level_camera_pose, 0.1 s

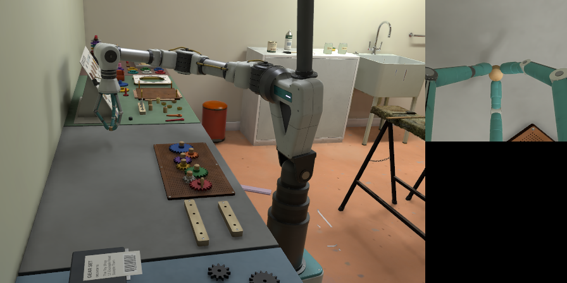R -381 555 1484, 0 100 0, 89 0 46, 14, tips 0 -13 199, 11 6 199, -13 8 199. Base. Camera 625, 2 37 93, 100 -6 0
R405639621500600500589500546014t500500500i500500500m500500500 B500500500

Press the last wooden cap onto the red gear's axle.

R414631613500600500589500546001t500505499i493495497m506496498
